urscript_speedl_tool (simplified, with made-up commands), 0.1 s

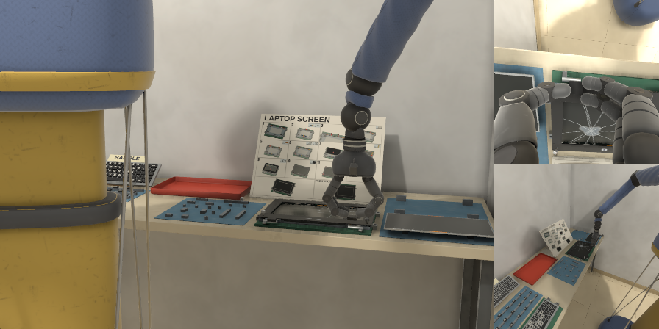R 275 409 1482, -1 100 0, -97 -1 24, 16, tips 0 -21 159, 15 18 160, -15 18 160. Base. Camera 442, 0 18 98, 100 0 0

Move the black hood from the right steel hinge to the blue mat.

speedl(in_tool([-0.077, 0.103, -0.049, 0.00, 0.00, -0.57]), a=5)
rq_move(252)
set_thumb([0.000, 0.000, 0.000])
set_index([0.000, 0.000, 0.000])
set_middle([0.000, -0.011, -0.005])
set_base([0.000, 0.000, 0.00])
